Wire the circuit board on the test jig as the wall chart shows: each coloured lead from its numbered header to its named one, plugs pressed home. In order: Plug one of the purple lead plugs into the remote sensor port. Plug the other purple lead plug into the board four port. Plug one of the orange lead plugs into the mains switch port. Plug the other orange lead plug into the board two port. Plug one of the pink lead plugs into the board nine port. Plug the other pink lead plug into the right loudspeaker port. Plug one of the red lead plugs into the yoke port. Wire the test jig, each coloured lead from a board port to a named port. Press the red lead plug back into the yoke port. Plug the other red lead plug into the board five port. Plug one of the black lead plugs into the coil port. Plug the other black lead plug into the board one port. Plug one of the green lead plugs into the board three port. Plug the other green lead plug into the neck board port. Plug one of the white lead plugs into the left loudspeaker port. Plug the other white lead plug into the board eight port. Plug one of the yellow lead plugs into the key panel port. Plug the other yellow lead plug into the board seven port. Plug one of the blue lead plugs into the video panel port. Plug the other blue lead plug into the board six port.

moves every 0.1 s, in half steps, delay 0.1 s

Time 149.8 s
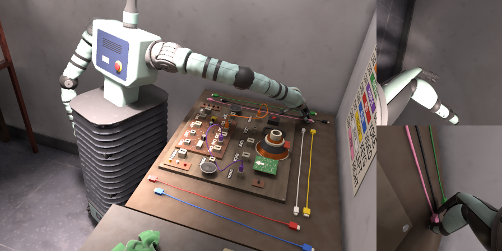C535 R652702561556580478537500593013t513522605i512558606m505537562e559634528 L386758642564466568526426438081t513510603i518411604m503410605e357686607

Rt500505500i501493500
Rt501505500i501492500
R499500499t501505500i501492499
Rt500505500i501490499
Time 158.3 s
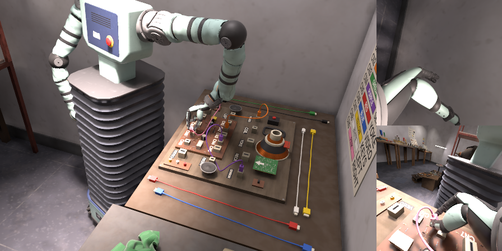C535 R511685512483587454406500534004t513528605i513550606m506538553e539582499 L385727642564466568526426438081t513510603i518411604m503410605e352655603

Rt501508498i501492498m500500501
hold
hold
R500498503
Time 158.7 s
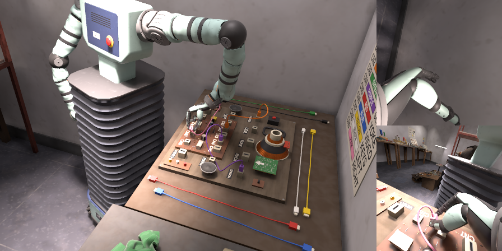C535 R511685513483587454406500534004t514527605i513550607m506538554e539582499 L385727642564466568526426438081t513510603i518411604m503410605e352655603

R501498504
hold
hold
hold
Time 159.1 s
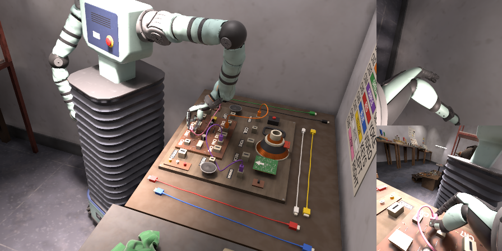C535 R511685513483587454406500534004t514527605i513550607m506538554e539582499 L385727642564466568526426438081t513510603i518411604m503410605e352655603

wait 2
R500504506497500497500
R500512508496502493500e510508510
R501514507
R501512507
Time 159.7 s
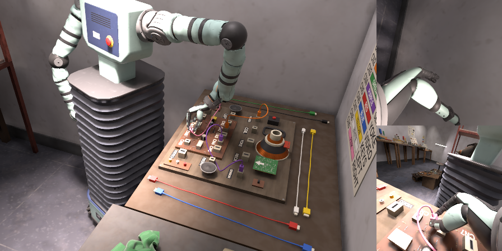C535 R511687514485587453406503535004t514527605i513550607m506538554e541584500 L385727642564466568526426438081t513510603i518411604m503410605e352655603

R500506506509500497500
R501498507518500493500
R501492510523498489500
R500492508524498490500
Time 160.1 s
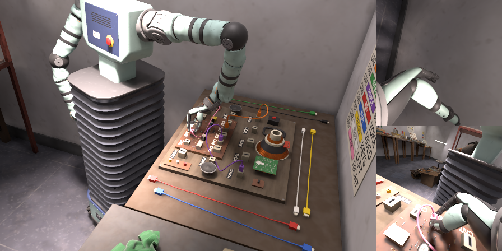C535 R512689515488590459406503535004t514527605i513550607m506538554e540583500 L385727642564466568526426438081t513510603i518411604m503410605e352655603

R501494507524500490500
R504494507524500490500
R501494507523498492500t499508497m500499501
R501496507521498493500
